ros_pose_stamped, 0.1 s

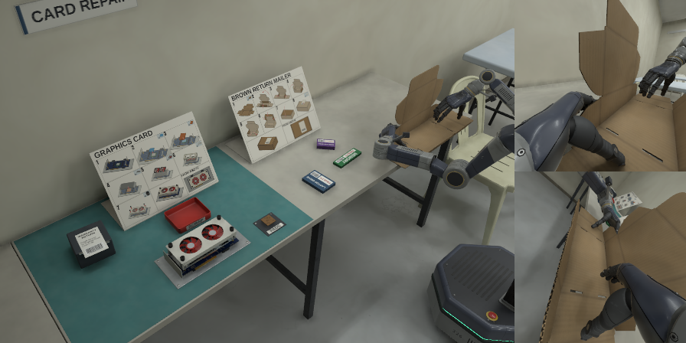R 512 -145 848, 16 3 -99, 36 93 8, 96, tips 15 -12 123, 21 105 124, 4 107 125, -13 107 122, -28 104 102. L 571 141 831, -14 -77 -62, -79 46 -40, 96, tips 25 12 123, 21 -96 126, 4 -106 126, -13 -107 122, -28 -104 102. Base. Camera -289 1687 1988, 60 -50 -63, -64 -77 0
right_pose: {position: {x: 0.5123, y: -0.1448, z: 0.8476}, orientation: {x: 0.189, y: 0.978, z: 0.028, w: 0.078}}
right_gripper: {position: 0.0960}
right_thumb: {thumb_x: 0.0155, thumb_y: -0.0117, thumb_z: 0.1232}
right_index: {index_x: 0.0214, index_y: 0.1050, index_z: 0.1243}
right_middle: {middle_x: 0.0038, middle_y: 0.1067, middle_z: 0.1249}
right_ring: {ring_x: -0.0125, ring_y: 0.1067, ring_z: 0.1216}
right_little: {little_x: -0.0281, little_y: 0.1044, little_z: 0.1022}
left_pose: {position: {x: 0.5710, y: 0.1409, z: 0.8311}, orientation: {x: 0.376, y: -0.818, z: 0.358, w: 0.250}}
left_gripper: {position: 0.0960}
left_thumb: {thumb_x: 0.0255, thumb_y: 0.0116, thumb_z: 0.1232}
left_index: {index_x: 0.0206, index_y: -0.0964, index_z: 0.1262}
left_middle: {middle_x: 0.0040, middle_y: -0.1064, middle_z: 0.1256}
left_ring: {ring_x: -0.0125, ring_y: -0.1070, ring_z: 0.1215}
left_little: {little_x: -0.0281, little_y: -0.1044, little_z: 0.1022}
base: {forward: 0.0000, left: 0.0000, turn_left: 0.000}

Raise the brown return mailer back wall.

right_pose: {position: {x: 0.5101, y: -0.1991, z: 0.8508}, orientation: {x: 0.231, y: 0.972, z: 0.048, w: 0.002}}
right_thumb: {thumb_x: 0.0152, thumb_y: -0.0117, thumb_z: 0.1231}
right_index: {index_x: 0.0213, index_y: 0.1055, index_z: 0.1242}
right_ring: {ring_x: -0.0126, ring_y: 0.1067, ring_z: 0.1216}
right_little: {little_x: -0.0282, little_y: 0.1043, little_z: 0.1022}
left_pose: {position: {x: 0.5684, y: 0.1383, z: 0.8222}, orientation: {x: 0.371, y: -0.819, z: 0.362, w: 0.244}}
left_thumb: {thumb_x: 0.0065, thumb_y: 0.0126, thumb_z: 0.1212}
left_index: {index_x: 0.0210, index_y: -0.0923, index_z: 0.1269}
left_middle: {middle_x: 0.0039, middle_y: -0.1060, middle_z: 0.1250}
left_ring: {ring_x: -0.0126, ring_y: -0.1069, ring_z: 0.1215}
